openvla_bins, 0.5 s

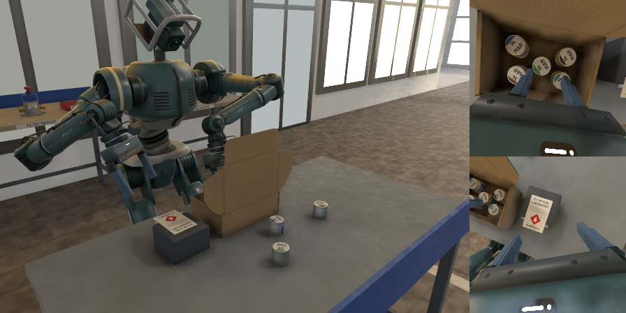R -254 70 936, 44 88 18, -29 33 -90, 110. L -23 99 1142, 23 97 4, -80 21 -56, 56. Base. Camera 596, 0 -94 -35

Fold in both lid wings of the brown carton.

168 126 119 126 71 81 152 188 99 156 115 196 147 129 128 128 128
